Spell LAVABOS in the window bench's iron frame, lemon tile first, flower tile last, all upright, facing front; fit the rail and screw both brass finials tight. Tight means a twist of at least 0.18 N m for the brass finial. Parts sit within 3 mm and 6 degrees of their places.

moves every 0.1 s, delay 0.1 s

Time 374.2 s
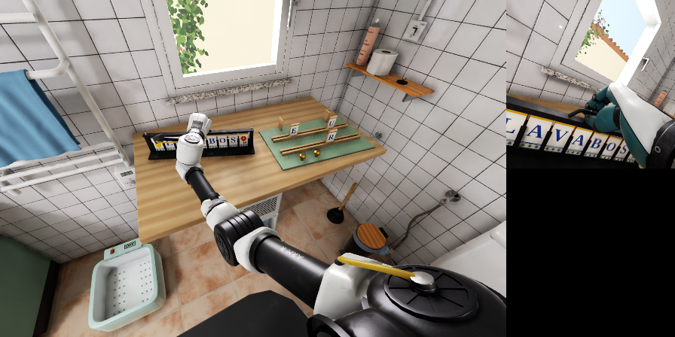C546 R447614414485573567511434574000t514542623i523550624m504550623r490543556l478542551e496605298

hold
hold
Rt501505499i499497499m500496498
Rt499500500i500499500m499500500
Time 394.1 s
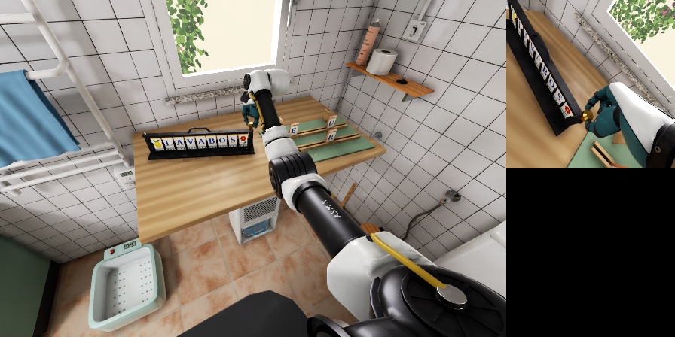C546 R500610420500600500440500580010t509528624i519562625m507545569r490541562l478541556e525584326

R499498498
Rt504499500i499502500
Rt503496500i499505500
Rt501496500i500505500
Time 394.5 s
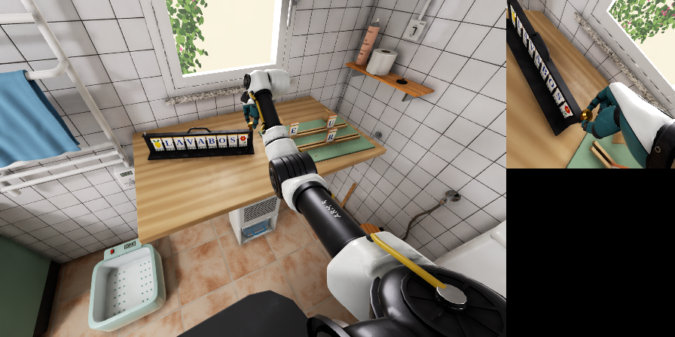C546 R500610420500600500440500580013t515527625i515564626m507545569r490541562l478541556e525584326

Rt494498500i505503500
Rt487503500i512498500
Rt484507500i515493500
Rt489509499i511492499
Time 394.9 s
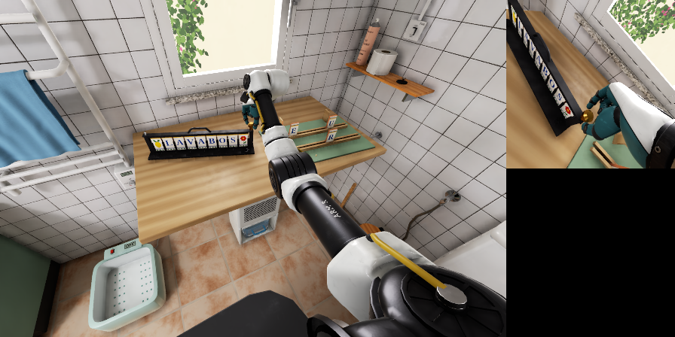C546 R499610420500600500440500580016t506525625i524567626m507545569r490541562l478541556e525584326

Rt497509499i503491499
Rt505510499i496490498
Rt509511499i493489497
Rt510507500i494493498
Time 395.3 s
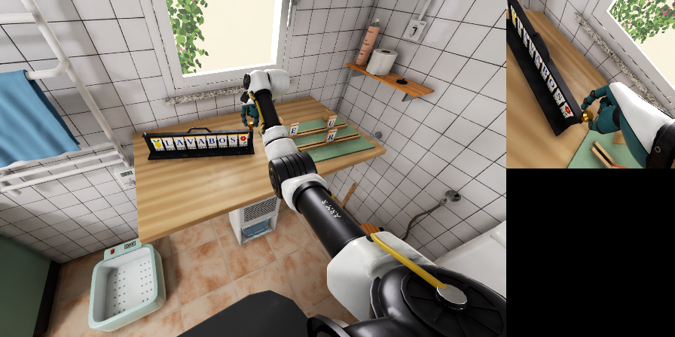C546 R500610420500600500440500580002t500534624i529557625m507545569r490541562l478541556e525584326

hold
Rt510506499i495493497
Rt511507498i495493497
Rt512508497i494493496
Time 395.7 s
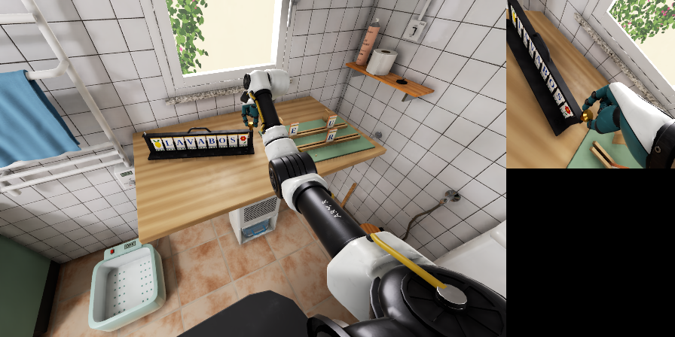C546 R500610420500600500440500580005t503532625i526559626m507545569r490541562l478541556e525584326

Rt512509497i493493496
Rt512510497i493492497
Rt511511497i495491497
Rt510512497
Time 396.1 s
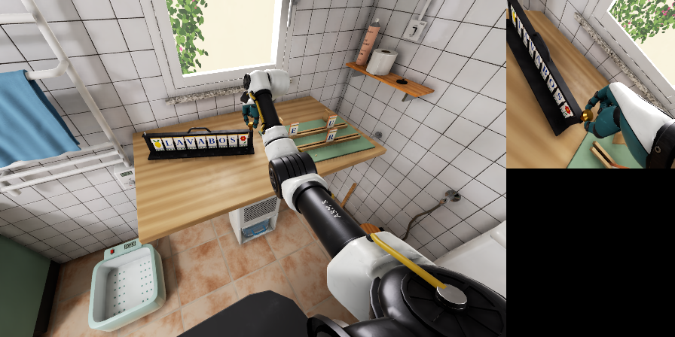C546 R500610420500600500440500580011t511528625i518563625m507545569r490541562l478541556e525584326

Rt504500499i498501500
Rt503497499i499505500
Rt502497499i499505500
Rt497498500i503504500
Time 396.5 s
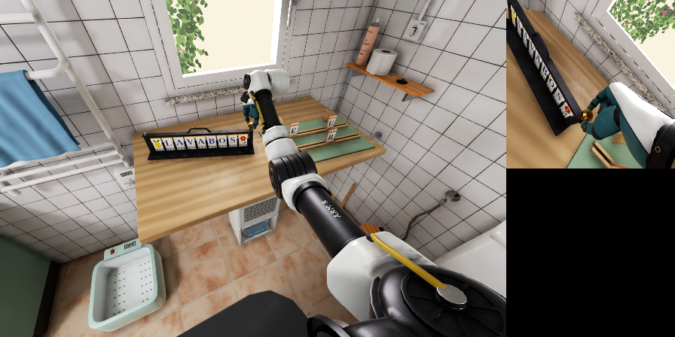C546 R499610420500600500440500580015t516525624i515566625m507545569r490541562l478541556e525584326

Rt489501500i509500500
Rt484505500i514495500
Rt486508500i514492500
Rt494509500i507492499
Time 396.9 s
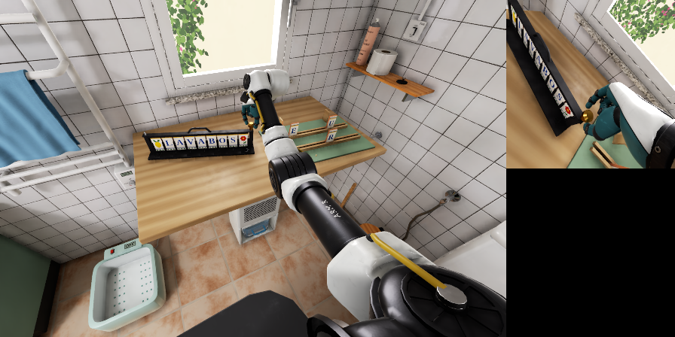C546 R499610420500600500440500580013t503527624i527565626m507545569r490541562l478541556e525584326

Rt503510500i499490499
Rt508511499i493489497
Rt510507500
hold
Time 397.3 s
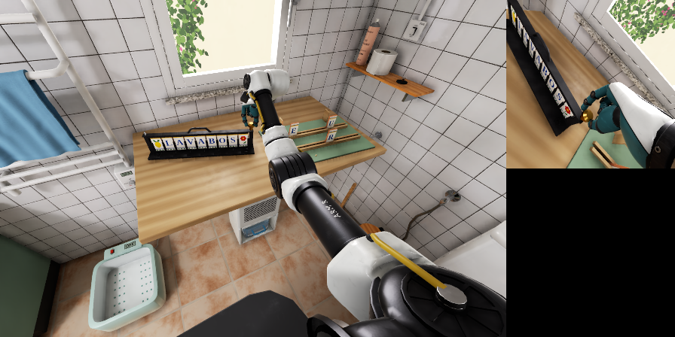C546 R500610420500600500440500580000t501536624i529557625m507545569r490541562l478541556e525584326

Rt509505500i495493498
Rt509505498i494494497
Rt511505498i494494497
Rt512506498i494493497
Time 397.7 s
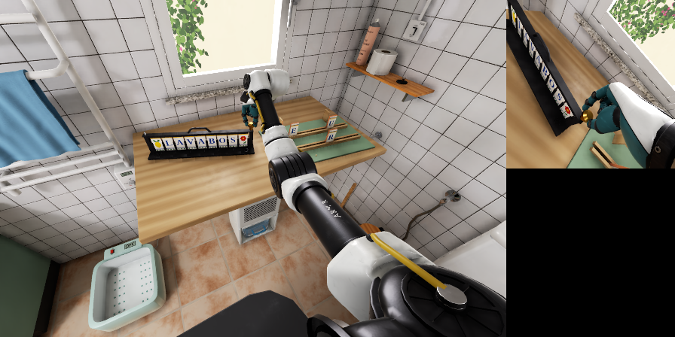C546 R499610420500600500440500580004t504533624i525559625m507545569r490541562l478541556e525584326

Rt512508498i494492497
Rt511509497i494491497
Rt509511497
Rt504500500i497501500
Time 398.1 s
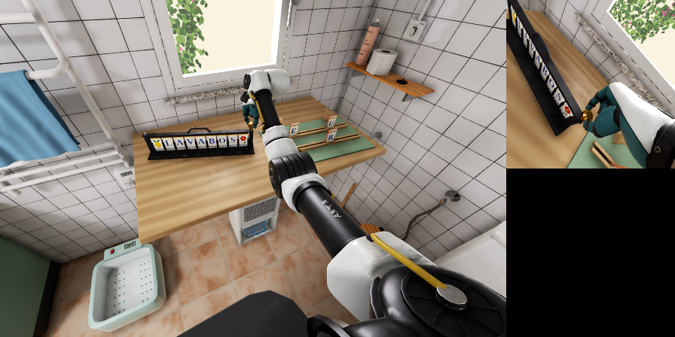C546 R500610420500600500440500580010t513528625i517563626m507545569r490541562l478541556e525584326

Rt503498500i499503500
Rt502496499i499505500
Rt499497499i501504499
Rt492499500i507502500
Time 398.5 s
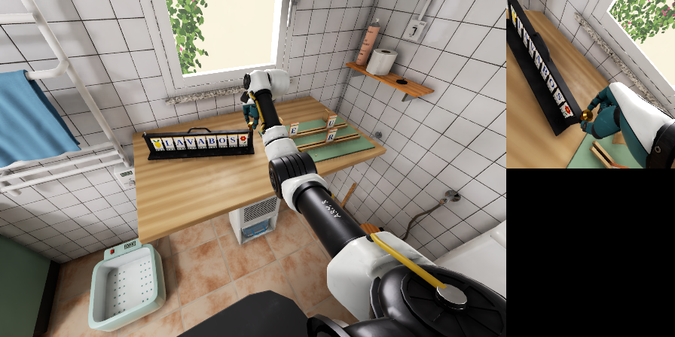C546 R500610420500600500440500580016t516525624i515567626m507545569r490541562l478541556e525584326

Rt486503500i513497500
R500498498t485508500i515493500
Rt490509500i509492500
Rt499510500i501491499
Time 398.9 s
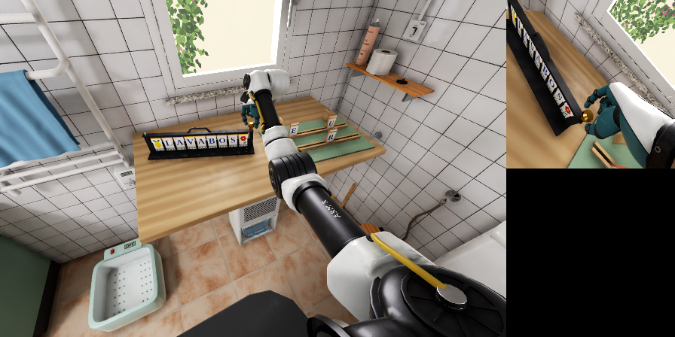C546 R500610420500600500440500580011t500528625i530563626m507545569r490541562l478541556e525584326

Rt507511499i495489498
Rt510511499i494489497
Rt510506500i495493498
Rt510506499i495493497
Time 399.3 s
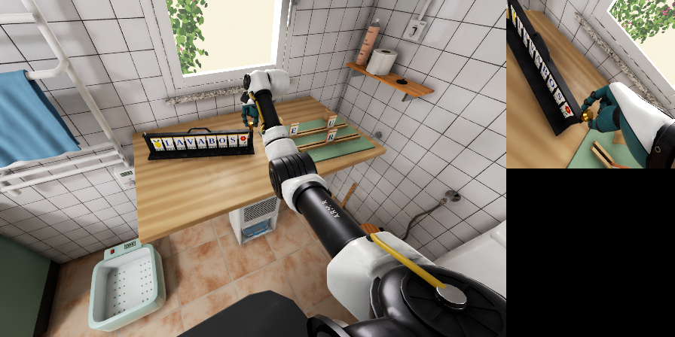C546 R500611420500600500440500580001t501535625i529557625m507545569r490541562l478541556e525584326

Rt510506499i494493497
Rt511506498i494493497
Rt512507498i493493497
Rt513509497i494493496
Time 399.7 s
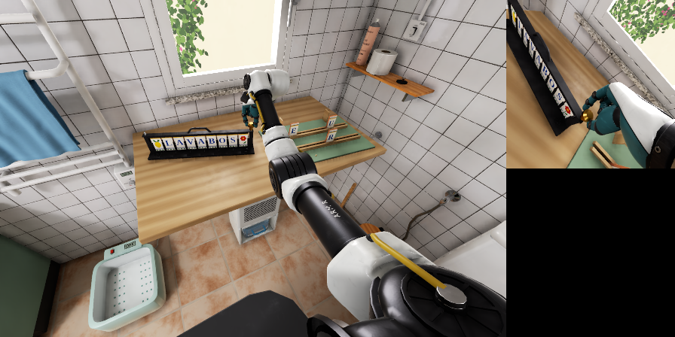C546 R500611420500600500440500580006t504531624i525560626m507545569r490541562l478541556e525584326

Rt512510497i494492496
Rt511511497
Rt509512497
Rt505499499i498502500
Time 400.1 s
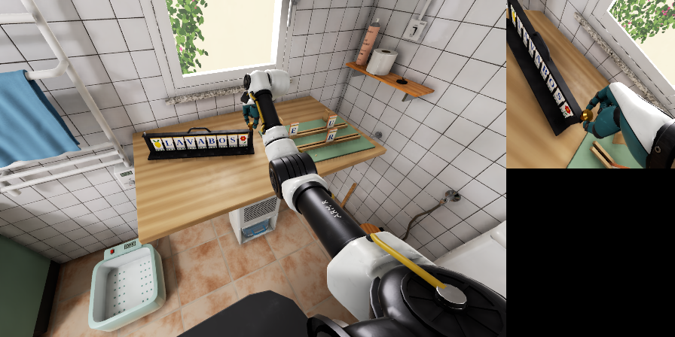C546 R500611420500600500440500580011t512528625i517563625m507545569r490541562l478541556e525584326

Rt503496499i498505500
hold
Rt496498500i504503500
Rt488502500i511499500
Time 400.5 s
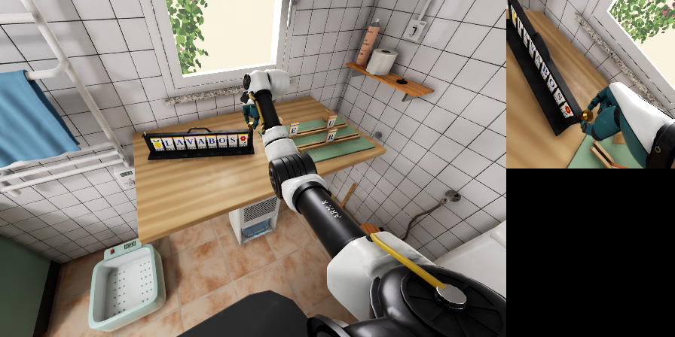C546 R499610420500600500440500580017t516524624i515568625m507545569r490541562l478541556e525584326

Rt484506500i515494500
Rt486508500i512492500
Rt495509500i504492499
Rt504510500i497490499
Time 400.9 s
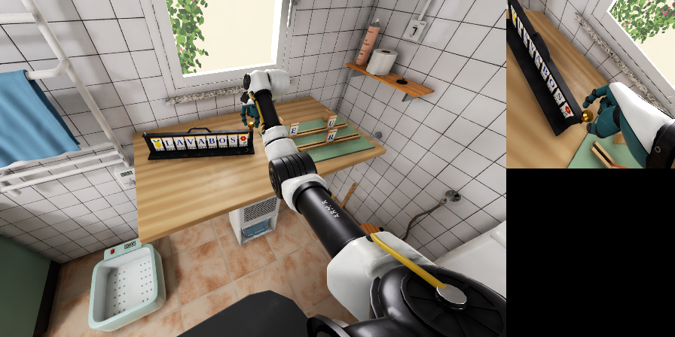C546 R500611420500600500440500580008t498530624i531562625m507545569r490541562l478541556e525584326

Rt510511499i494489497
Rt511507500i495492498
Ri495493498
Rt510506499i494493497
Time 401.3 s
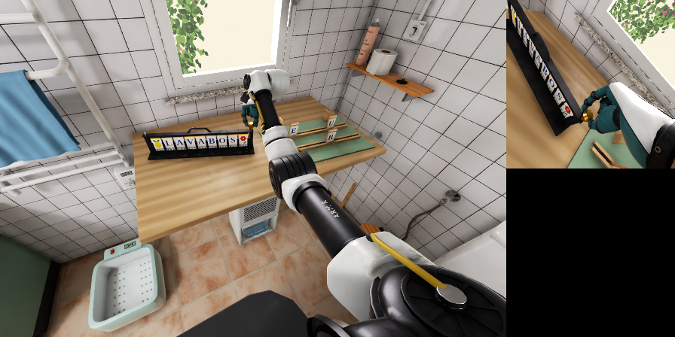C546 R500610420500600500440500580002t501534624i529557625m507545569r490541562l478541556e525584326

Rt511506499i494493497
Rt512507498i494493496
Rt512508497i493492496
Rt512509497i493492497
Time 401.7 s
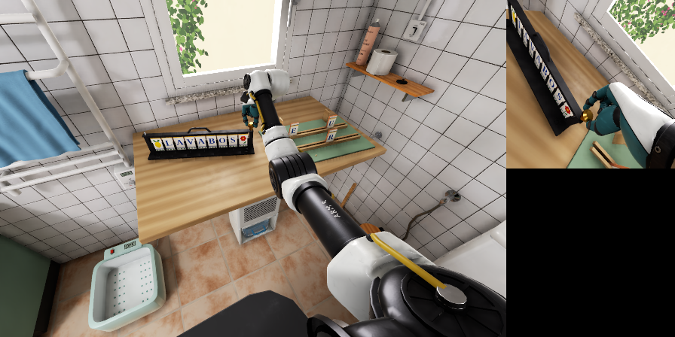C546 R500610420500600500440500580007t506530625i524561625m507545569r490541562l478541556e525584326

Rt512511497
Ri498490497
Rt505500500i498501500
Rt503497500i498504500
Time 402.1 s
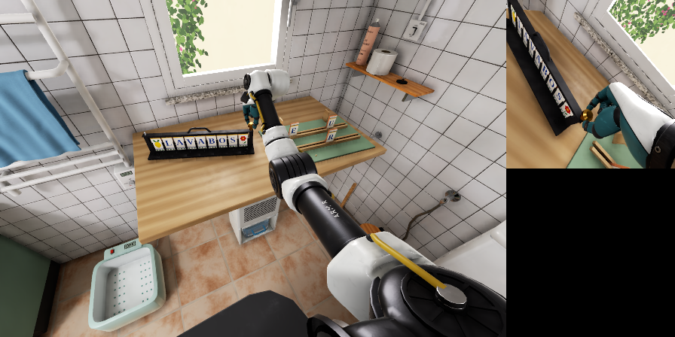C546 R500611420500600500440500580011t513528625i516563626m507545569r490541562l478541556e525584326

Rt503496500i499505500
Rt498497499i502503499
Rt491500500i508500500
Rt485505500i514496500
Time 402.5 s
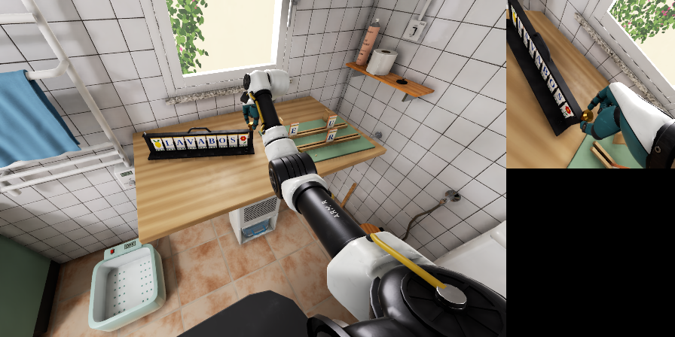C546 R500611420500600500440500580017t514524624i517568625m507545569r490541562l478541556e525584326

Rt485508500i514493500
Rt492509499i508492499
Rt501510499i500491499
Rt508511499i494489498
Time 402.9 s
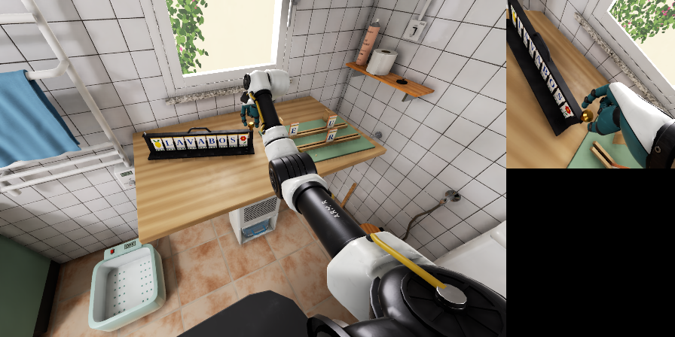C546 R500611420500600500440500580005t499532624i532560625m507545569r490541562l478541556e525584326

Rt509510499i493489497
Rt510506500i495493498
Ri495493497
Rt511506499i494493497
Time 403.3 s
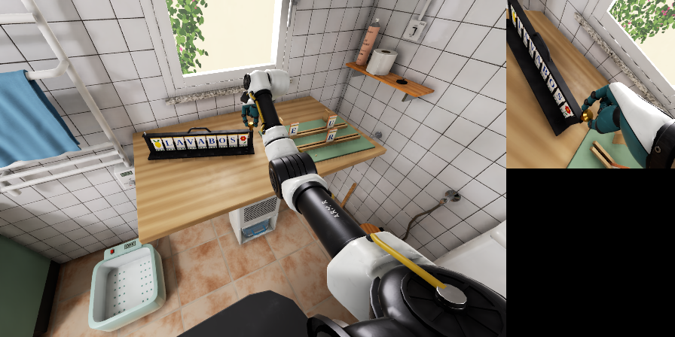C546 R500610420500600500440500580002t502534624i528557625m507545569r490541562l478541556e525584326

Rt511507498i493493497
Rt512508497i493493496
Rt513509497i494492496
Rt512510497i495491497
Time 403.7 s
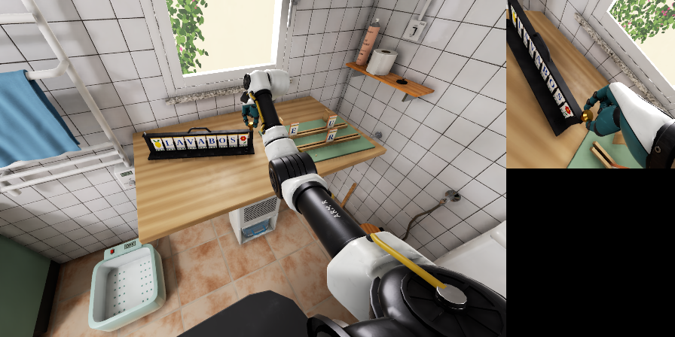C546 R500611420500600500440500580008t507530624i521561625m507545569r490541562l478541556e525584326

R500498498i496490497
Rt508512497
Rt503499500i498502500
Rt502496500i499505500
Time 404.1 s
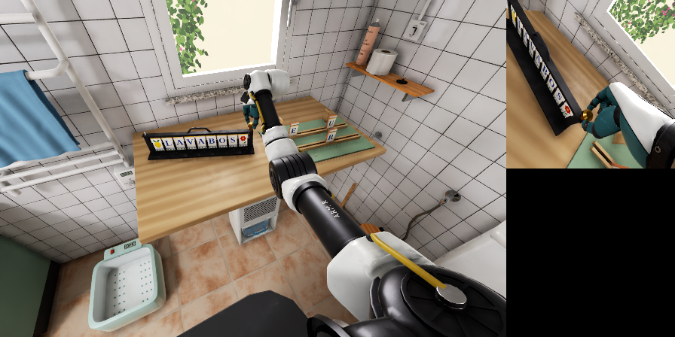C546 R500611420500600500440500580011t515528625i515563626m507545569r490541562l478541556e525584326

Rt500496500i500505500
Rt494498500i506502500
Rt487502500i512498500
Rt484507500i515493500
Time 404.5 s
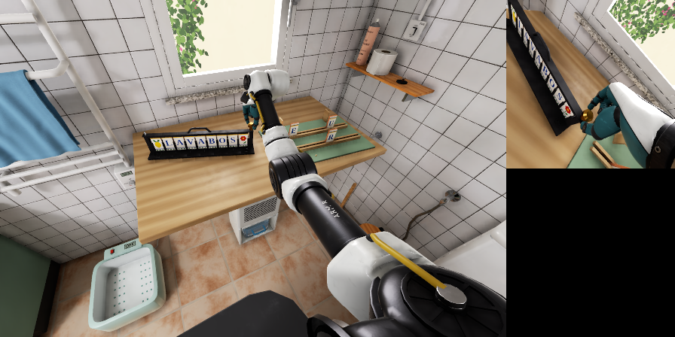C546 R500611420500600500440500580017t512524625i519568626m507545569r490541562l478541556e525584326

Rt489509499i511492499
Rt498510499i503492499
Rt506511499i496490498
Rt509511499i493489497
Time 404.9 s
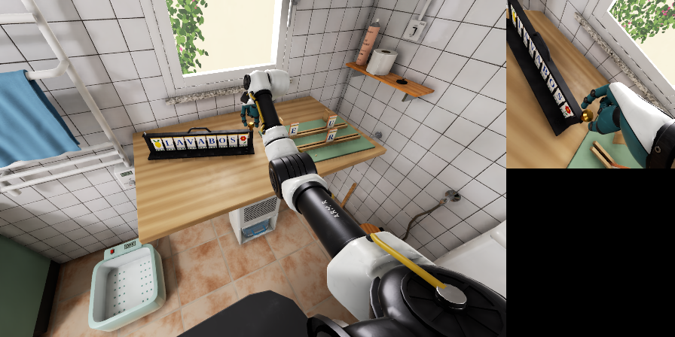C546 R500611420500600500440500580003t500534624i531558625m507545569r490541562l478541556e525584326

Rt510506500i495492498
Ri495493498
Rt510506499i494493497
Rt511506498
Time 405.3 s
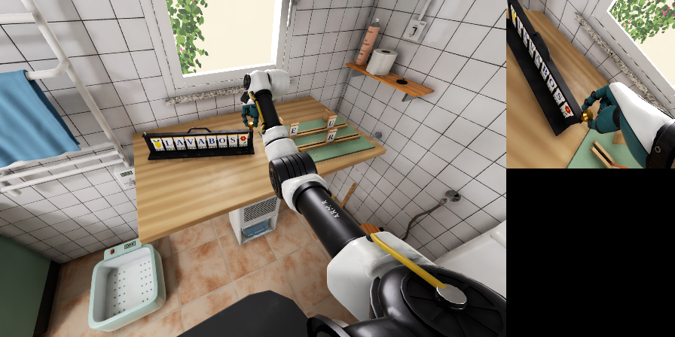C546 R500610420500600500440500580003t502533625i528558626m507545569r490541562l478541556e525584326

Rt512507497i494493496
Rt512508497i493492496
Rt512510497i493492497
Rt511511497i495491497
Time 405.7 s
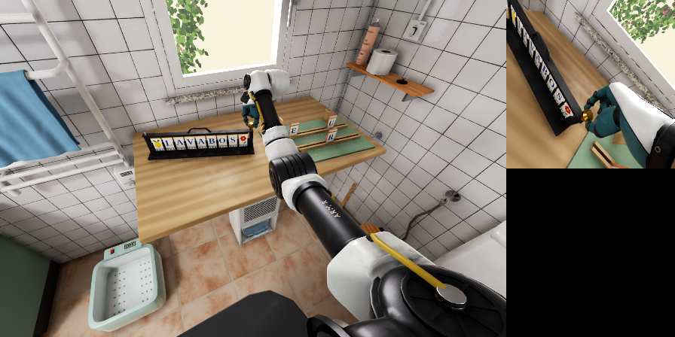C546 R500611420500600500440500580010t508529624i520562625m507545569r490541562l478541556e525584326

Rt510512497
Rt504500500i498501500
Rt503497500i499504500
Rt502496500i499505500
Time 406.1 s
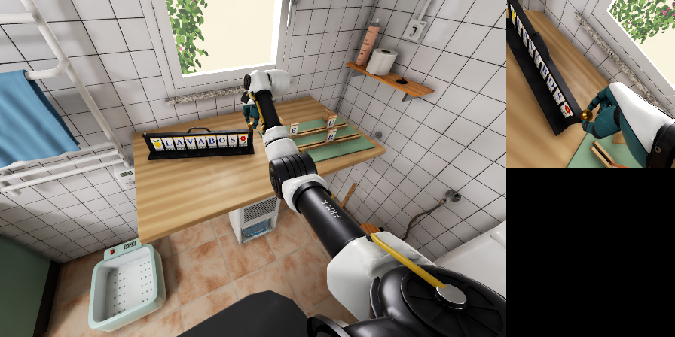C546 R500611420500600500440500580013t514527625i515564626m507545569r490541562l478541556e525584326

Rt497497500i503503500
Rt490501500i510500500
Rt484505500i514495500
Rt485508500i513493500
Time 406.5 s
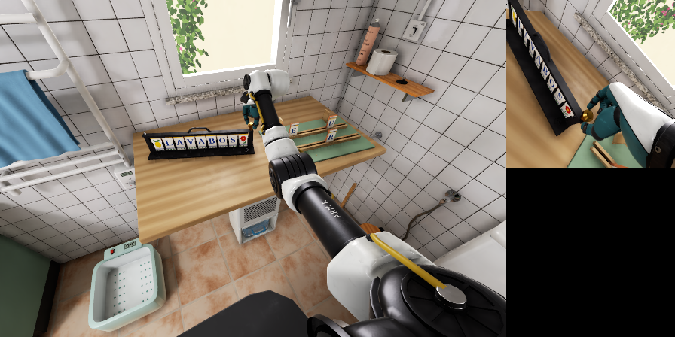C546 R500611420500600500440500580016t509525625i522567626m507545569r490541562l478541556e525584326

Rt493509499i506492499
Rt503511499i498490498
Rt509512498i494489497
Rt511507500i494491498
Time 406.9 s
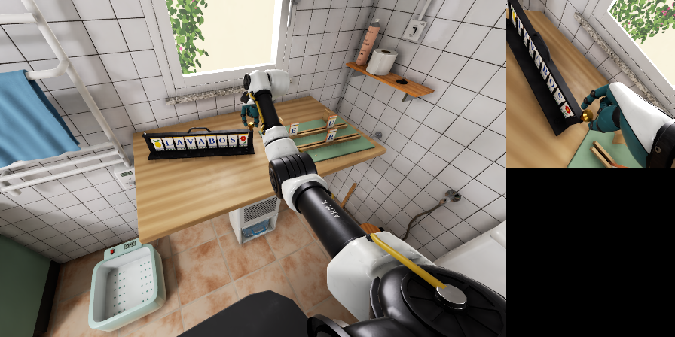C546 R500611420500600500440500580001t500535624i530557625m507545569r490541562l478541556e525584326

Ri495493498
Rt510505499i495493497
Rt510506499i494493497
Rt512507498i494493497
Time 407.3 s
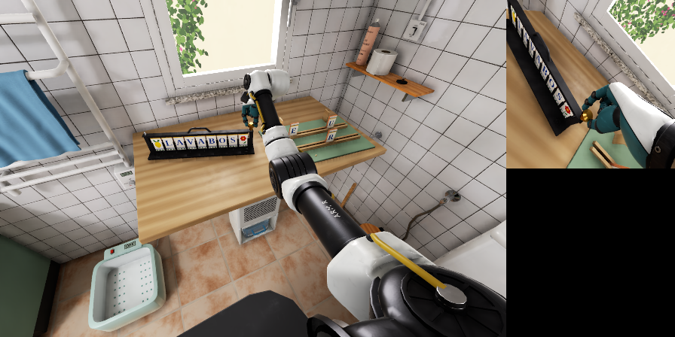C546 R500611420500600500440500580004t503533624i527559625m507545569r490541562l478541556e525584326

Rt512508498i493492497
Rt512509497i494492497
Rt512510497i495491497
Ri497490497
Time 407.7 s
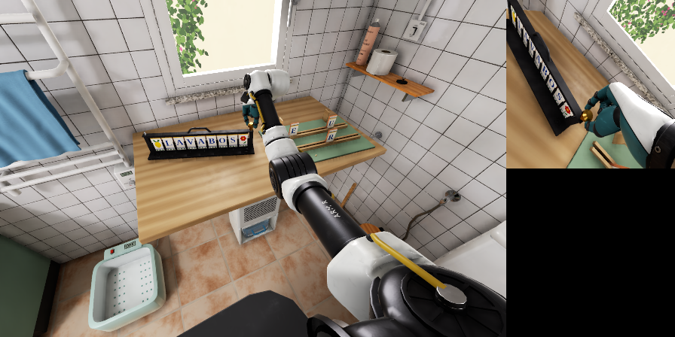C546 R500611420500600500440500580010t509528625i519562626m507545569r490541562l478541556e525584326

Rt506500500i497501500
Rt504498500i498503500
Rt503496499i499505499
Rt499497499i501504499
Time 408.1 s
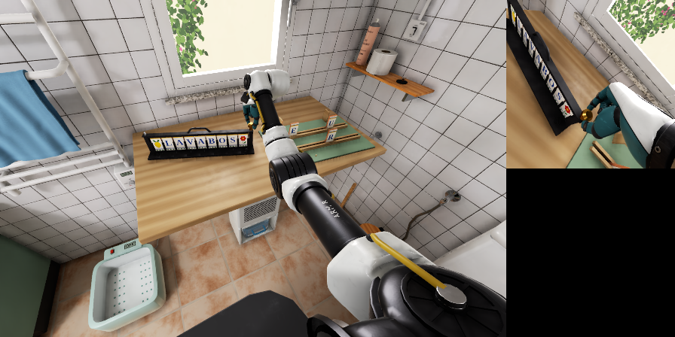C546 R500611420500600500440500580014t516526625i515565626m507545569r490541562l478541556e525584326

Rt492499500i507502500
Rt486504500i513497500
Rt484508500i514493500
Rt490509500i509492500
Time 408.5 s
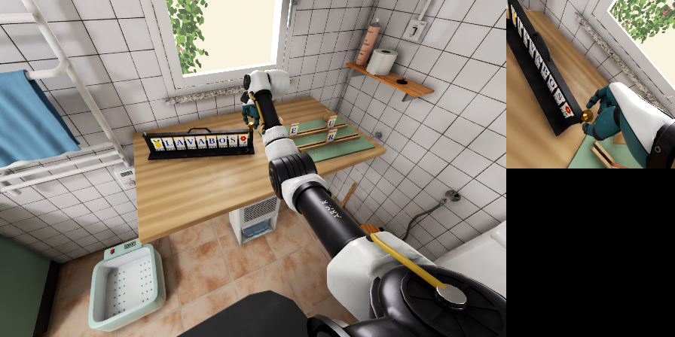C546 R500611420500600500440500580015t505526624i525566625m507545569r490541562l478541556e525584326

Rt499509499i501491499
Rt507511499i495489498
Rt509511499i493489497
Rt509505500i495492498
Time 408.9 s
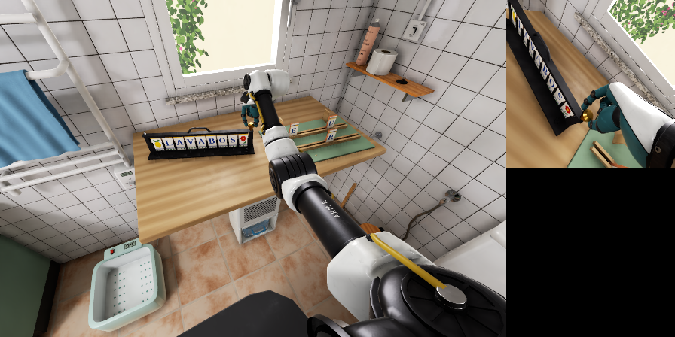C546 R500611420500600500440500580000t501536624i529557625m507545569r490541562l478541556e525584326

Rt509504500i495493498
Rt510504499i495493497
R500499498t510504498i494493496
Rt511505498i494493496
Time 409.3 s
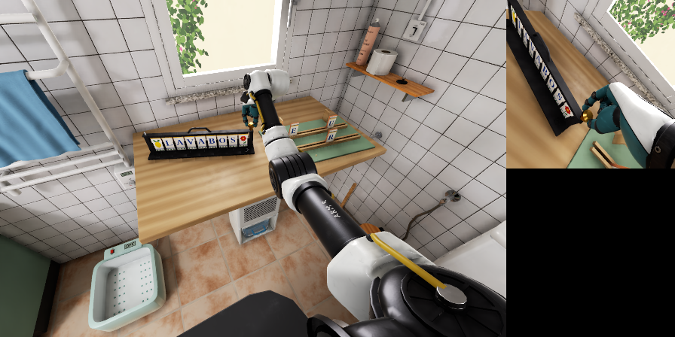C546 R500610420500600500440500580003t504534624i526559626m507545569r490541562l478541556e525584326

Rt512507498i494493497
Rt511508498i494491497
Rt511510497
hold
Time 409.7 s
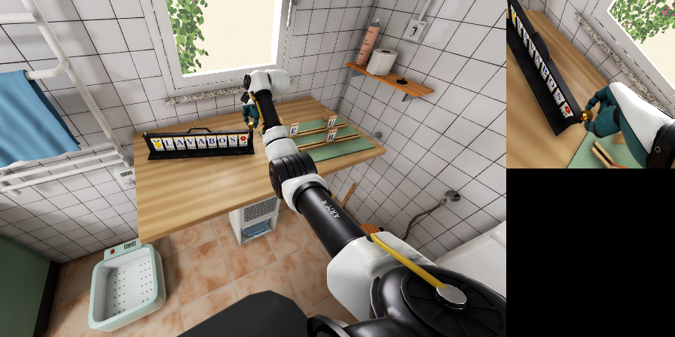C546 R500611420500600500440500580010t511529624i518563626m507545569r490541562l478541556e525584326

Rt504498500i498502500
Rt502496500i498505500
Rt501496500
Rt495498500i504503500
